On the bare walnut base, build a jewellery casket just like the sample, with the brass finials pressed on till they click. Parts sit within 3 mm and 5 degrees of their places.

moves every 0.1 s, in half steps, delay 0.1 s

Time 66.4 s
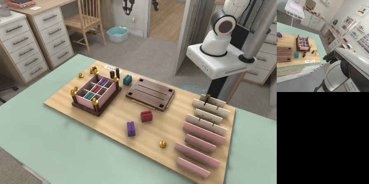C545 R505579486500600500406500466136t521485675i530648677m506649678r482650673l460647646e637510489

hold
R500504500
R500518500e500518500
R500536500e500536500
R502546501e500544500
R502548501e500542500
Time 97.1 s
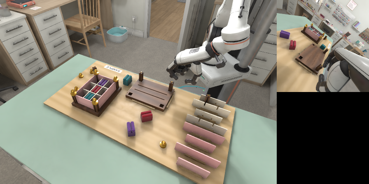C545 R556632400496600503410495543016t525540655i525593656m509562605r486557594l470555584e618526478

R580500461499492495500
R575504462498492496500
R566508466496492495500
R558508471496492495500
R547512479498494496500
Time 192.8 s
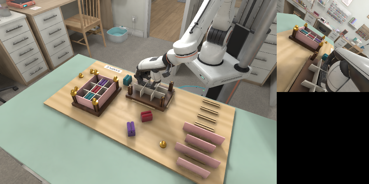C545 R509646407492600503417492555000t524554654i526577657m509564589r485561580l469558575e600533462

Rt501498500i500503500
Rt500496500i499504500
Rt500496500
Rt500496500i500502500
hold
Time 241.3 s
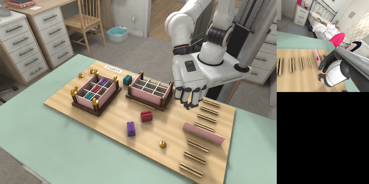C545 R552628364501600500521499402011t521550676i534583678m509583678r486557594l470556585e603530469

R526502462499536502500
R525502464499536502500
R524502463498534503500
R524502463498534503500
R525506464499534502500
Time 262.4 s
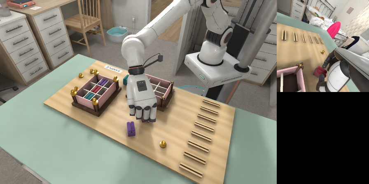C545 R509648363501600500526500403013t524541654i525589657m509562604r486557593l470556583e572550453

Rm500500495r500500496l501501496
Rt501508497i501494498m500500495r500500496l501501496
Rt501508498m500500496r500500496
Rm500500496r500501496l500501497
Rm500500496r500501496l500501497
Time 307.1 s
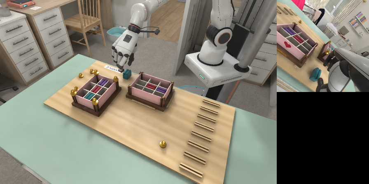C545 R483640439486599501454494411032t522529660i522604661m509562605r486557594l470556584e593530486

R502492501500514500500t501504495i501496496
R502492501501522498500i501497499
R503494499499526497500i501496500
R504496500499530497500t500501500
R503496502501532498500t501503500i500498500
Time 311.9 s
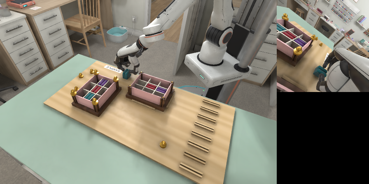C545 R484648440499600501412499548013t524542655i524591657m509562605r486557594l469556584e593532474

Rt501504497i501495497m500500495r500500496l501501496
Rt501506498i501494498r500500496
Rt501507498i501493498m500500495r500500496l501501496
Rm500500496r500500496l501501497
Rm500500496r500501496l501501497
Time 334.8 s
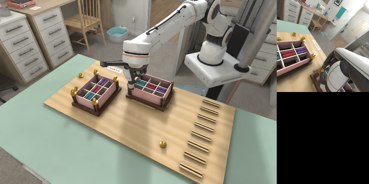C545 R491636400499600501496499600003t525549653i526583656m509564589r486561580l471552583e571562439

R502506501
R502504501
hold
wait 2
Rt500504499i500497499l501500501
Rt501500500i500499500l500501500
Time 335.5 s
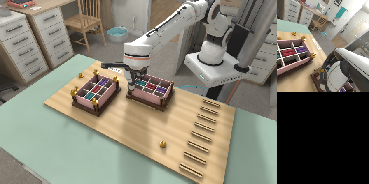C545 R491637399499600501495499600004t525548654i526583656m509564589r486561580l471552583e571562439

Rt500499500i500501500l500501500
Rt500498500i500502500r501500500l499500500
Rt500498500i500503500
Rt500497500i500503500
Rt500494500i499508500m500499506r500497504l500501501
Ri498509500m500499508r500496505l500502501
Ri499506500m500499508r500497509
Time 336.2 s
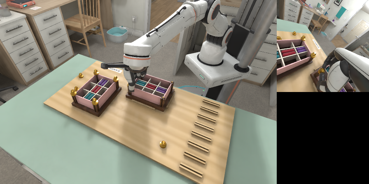C545 R491637399499600501495499600014t524542654i525592656m509563594r487559583l469552584e571562439

Rt500499501i500501501m500500508r499500506l500502500
Rm500499507r499499504l501502501
Ri500498500m499499506r499500503
Rr499500503
Rm500500502r500500503
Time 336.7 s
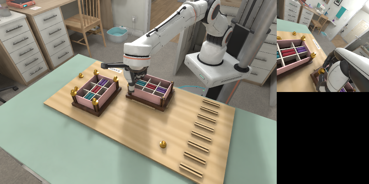C545 R491637399499600501495499600014t524541655i525593657m509561604r486557591l470555585e571562439

Rr500500503
R501488503
R501472503
R506460494500496500500
R516456477500490500500
R527462453500482500500
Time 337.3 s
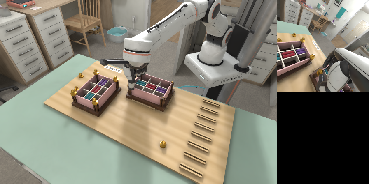C545 R492631398499600501493499600014t524541655i525592657m509562605r486557594l470555585e572561439

R536476433500474500500
R543490421500468500500
R544500419500468500500
R544504419500468500500
R545508418500466500500
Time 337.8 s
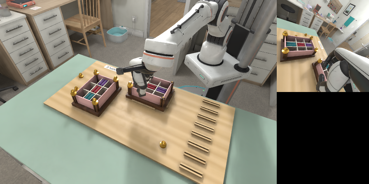C545 R502627378500600501468499595014t524541655i525592656m509562605r486557594l470555585e580564430

R544510419497468501500
R543514418497468501500
R543518418497468501500
R545524418498468499500
R543528421497468501500
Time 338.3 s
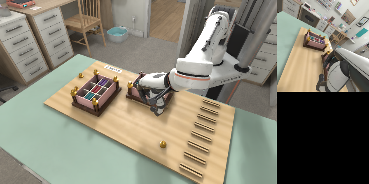C545 R515632353500600502439498579014t524541655i525592656m509562605r486557594l470555585e586571421

R541532422497468501500
R536532430497472501500
R530534441496476500500
R524534454496482500500
R517532466497486501500
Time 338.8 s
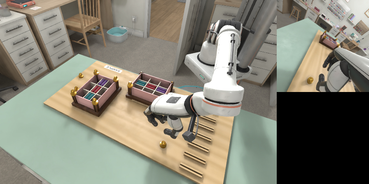C545 R523641337500600502422499563014t524541655i525592656m509562605r486557594l470555585e592580414

R513532477497490501500
R506526490
R501516498
hold
hold
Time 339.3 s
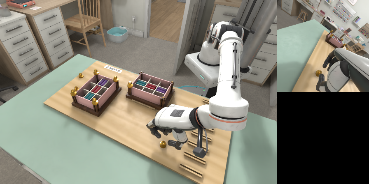C545 R525648332499600501419499558014t524541655i525592656m509562605r486557594l470555585e592582413

hold
R501498503
hold
hold
R501508503
R502518504
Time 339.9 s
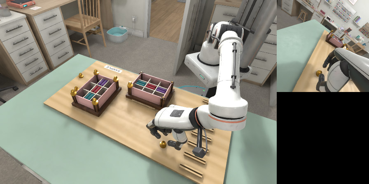C545 R525649332499600501419499558014t524541655i525592656m509562605r486557594l470555585e592582413

R501522505
R501520503
R501516503
R501512503
hold
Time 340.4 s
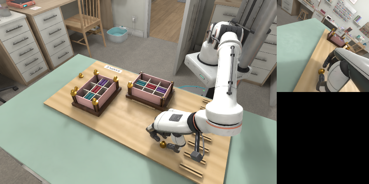C545 R525655332499600501419499558014t524541655i525592656m509562605r486557594l470555585e592582413

R501498503
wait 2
Rt500505500i500495500
hold
Ri500495500
Rt500502500i501495500
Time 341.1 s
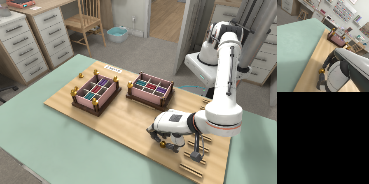C545 R525655332499600501419499558008t524546655i525588657m509562605r486557594l470555585e592582413

Rt500502500i501495500
Rt500502500i501495500
Rt500503500i500495500
Rt500501499i500498499
Rt501505497i501495497m500500497r500500497l500501497
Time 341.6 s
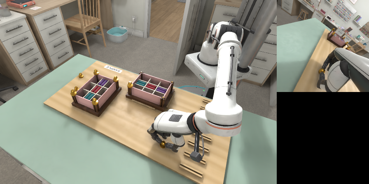C545 R525655332499600501419499558004t524547655i525583657m509562605r486557594l470555585e592582413

Rt501509495i502491494m500499495r500500496l501500496
Rt501510495i502490495r500500496l501501496
Rt501510496i502489495m500500495r500500496l501501496
Rm500500495r500500496l501501496
Rr500501496
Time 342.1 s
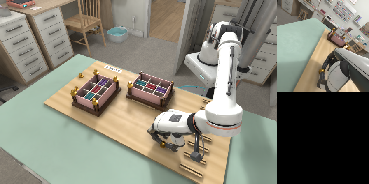C545 R525655332499600501419499558002t525549654i526582656m509561598r486557587l470557579e592582413

Rt501510496m500500496r500501496l500501497
Rm500500496r500501496l500501497
R501494503
R502480504m500501496r499501497l500501497
R502462508
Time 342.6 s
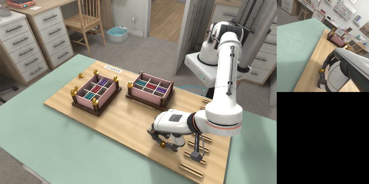C545 R525653332499600501419499558002t525549654i526582656m509561592r486558582l470558575e592582413

R501446522500504500500
R501440538500508500500m500502498r500502498l500501499
R503438559500514500500
R506442577501518498500
R508450590501520498500
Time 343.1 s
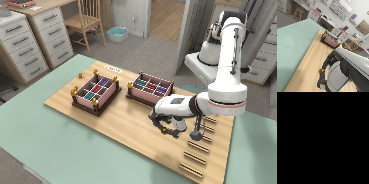C545 R526639344499600500425500566003t525549654i526582656m509564589r486560580l469559573e594566422

R507460596503522499500
R506470598503524499500
R506478594503522499500
R507484585503520499500
R506492577504518500500
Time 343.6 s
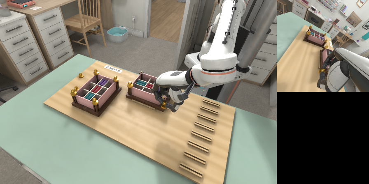C545 R528631368499600499439500579003t525549654i526582656m509564589r486560580l469560573e596548437

R505500563505516499500
R503508550504514498500
R502514533
R502516517
R502510508
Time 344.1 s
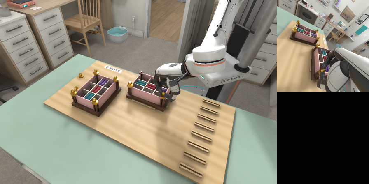C545 R528634379500600501446500584003t525549654i526582656m509564589r486560580l469560573e597544443

hold
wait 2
Rr499501500l501499503
hold
hold
Rl501500503
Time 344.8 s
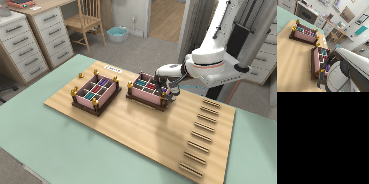C545 R528634379500600501446499584003t525549654i526582656m509564589r485561580l469559576e597544442

hold
Rl502499502
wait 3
R501502503502500501500
R501504503
R501504505502502501500
R502502508
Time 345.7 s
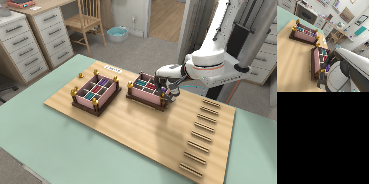C545 R528635380500600503447498585003t525549654i526582656m509564589r485561580l470558577e596544442

R501504505
R501502503
R501504503
R501504503
hold
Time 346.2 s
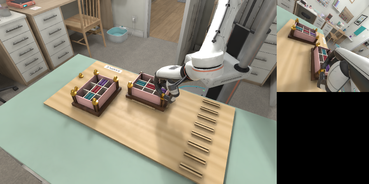C545 R528637380500600503447497585003t525549654i526582656m509564589r485561580l470558577e596545441

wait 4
R502506501
R502512501
R501518503l500499502
R501522503t501508497i501492497
R502524504l500499502
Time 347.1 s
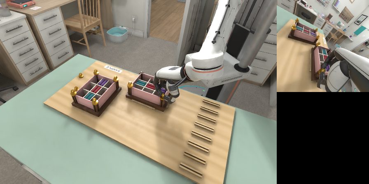C545 R528637380499600502447498585003t524548653i526582655m509564589r485561580l469557577e596545441

R503526502l501499501
hold
Rl501499501
R502516504t501506499i501495499
R502508504
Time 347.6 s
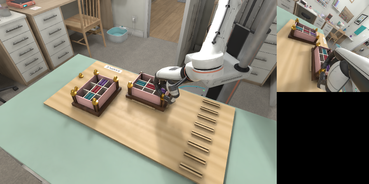C545 R528637380499600502447498585003t524548652i526582654m509564589r485561580l469555579e596545441

R502500501
R501494503l502499501
R501490503
R501488503
R503488502l501499502
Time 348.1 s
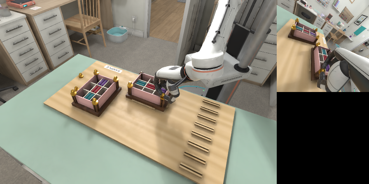C545 R528636380500600503447497585003t524549653i526583655m509564589r485561580l470554580e596544442

R506492501
hold
Rt501506498l502499501
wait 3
R498500503
R496504502
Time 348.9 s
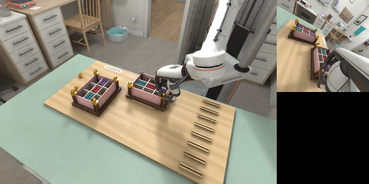C545 R529635380500600503447497585003t524548653i526583655m509564589r485561580l471553582e597544442

R498506503
R501506503
R501504503
hold
hold
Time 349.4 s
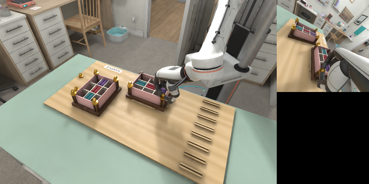C545 R528637380500600503447497585003t524549653i526583655m509564589r485561580l471553582e596545441

Rt501504498i501496498l501499501
Rt500501500i500499500l500500501
Rt500499500i500501500r501500500l499500500
Rt500499500
Rt500498500i500502500
Rt500497500i500502500
Rt500494501i499507500m500499503r500499502
Rm500499508r500498506l500502501
Ri498505501m500499508r500498505
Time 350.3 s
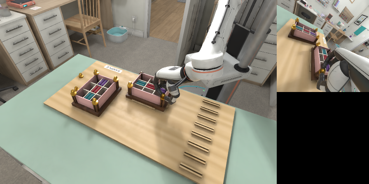C545 R528637380500600503447497585013t524542654i526590656m509563592r486560582l469553582e596545441

Rm500500509r500496506
Rm500500508r500497505l501501502
Ri500501500m500499507r500498505
Rl501501501
Rr500500503
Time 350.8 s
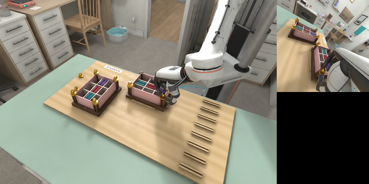C545 R528637380500600503447497585015t524541655i525593657m509562605r486556591l469555584e596545441

Rm499500501
Rr499501502
Rr499501502
R501494503
R501478503
R498462503
R481450512500498500500
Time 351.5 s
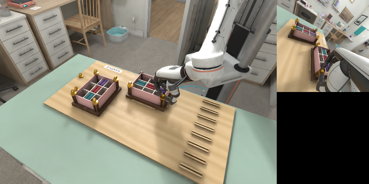C545 R528634380500600503447497585015t524541655i525593657m508562605r486557594l469555584e597544442

R459450523500494500500
R437458537500492500500
R421464545498492499500
R412474549498492499500
R409482549499490502500
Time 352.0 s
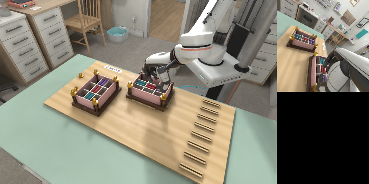C545 R513623388500600502442499581015t524541655i525593657m508562605r486557594l469555584e592542448

R409488549501490503500
R411490550499490502500
R409494549499490502500
R409496549498490503500
R409500549500490504500
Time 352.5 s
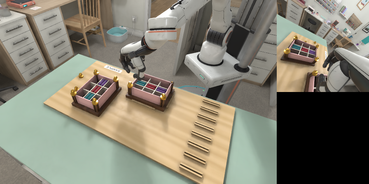C545 R488621402501600502434499575015t524541655i525593657m508562605r486557594l469555584e584543453

R408502551500490504500
R408504551498490503500
R408508551499490502500
R409510549499490502500
R409514547498490503500
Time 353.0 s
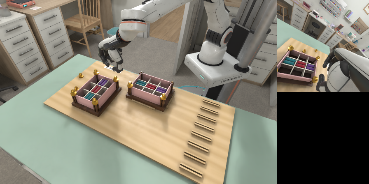C545 R461623417501600502427500568015t524541655i525593657m508562605r486557594l469555584e572549456

R410516548498490503500
R409518549498490503500
R412524549498492503500
R413530547498492503500
R415536543500490504500
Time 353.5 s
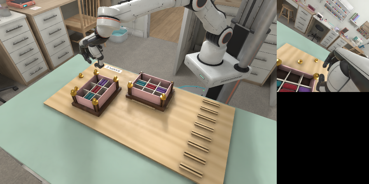C545 R439628428501600501422500562015t524541655i525593657m508562605r486557594l469555584e558560459

R420540542500490504500
R432546534498492503500
R445550528498494503500
R461548519498496503500
R474544513
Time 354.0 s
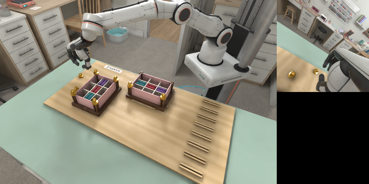C545 R421640438501600501417500556015t524541655i525593657m508562605r486557594l469555584e547576461

R487536506
R495528501
R500514500
hold
hold
